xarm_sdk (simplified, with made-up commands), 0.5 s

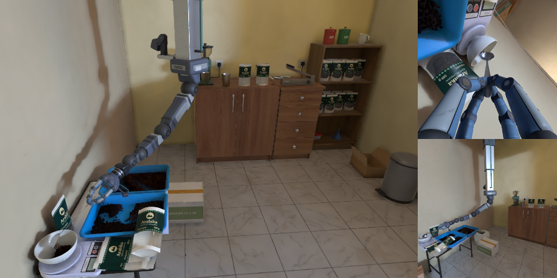R -94 783 192, -11 94 -31, -3 31 95, 0, tips 0 -9 146, 8 -1 146, 0 8 146, -8 0 147. Base. Camera -1038 1207 912, 54 -73 -42, -81 -59 0
arm.set_servo_cartesian([-94.5, 782.8, 191.5, 108.1, -0.4, -173.5])
arm.set_gripper_position(3)
arm.move_thumb(0.0, -8.6, 146.1)
arm.move_index(8.1, -1.1, 146.5)
arm.move_middle(-0.3, 7.9, 145.8)
arm.move_ring(-7.7, -0.1, 147.1)
base.move(0.0, 0.0, 0.0)

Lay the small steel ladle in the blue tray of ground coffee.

arm.set_servo_cartesian([-94.6, 782.8, 191.5, 108.0, 6.4, -171.0])
arm.set_gripper_position(0)
arm.move_thumb(-4.0, 17.2, 127.3)
arm.move_index(-23.0, 2.0, 123.4)
arm.move_middle(4.5, -22.2, 122.8)
arm.move_ring(28.4, -11.0, 117.0)
base.move(0.0, 0.1, 0.0)
